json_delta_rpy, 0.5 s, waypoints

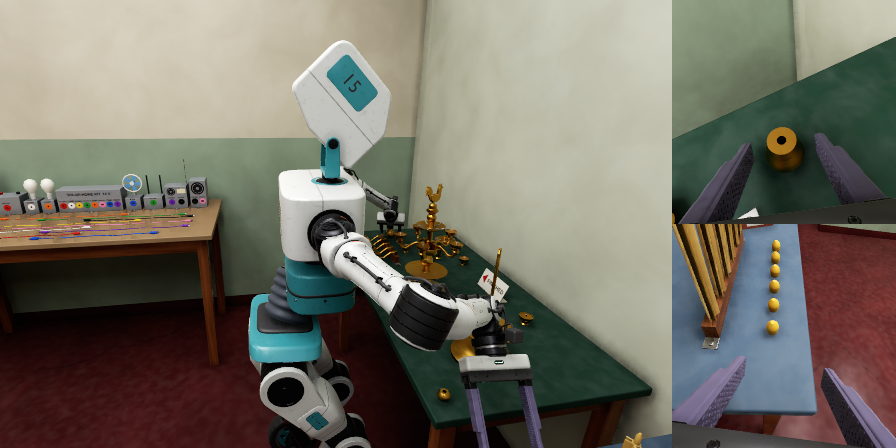R 330 -550 110, -6 -70 -71, -100 9 0, 91. L 512 757 39, 24 66 -71, 94 -35 0, 74. Base. Camera -93 -1013 741, 17 93 -34, 99 -17 2

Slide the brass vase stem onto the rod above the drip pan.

{"right": {"position": {"x": 0.1, "y": 0.0, "z": 0.1}}, "left": {"position": {"x": 2.0, "y": 4.2, "z": -12.2}, "rotation": {"roll": -0.1, "pitch": -0.1, "yaw": -1.0}, "grip": 0.27}}
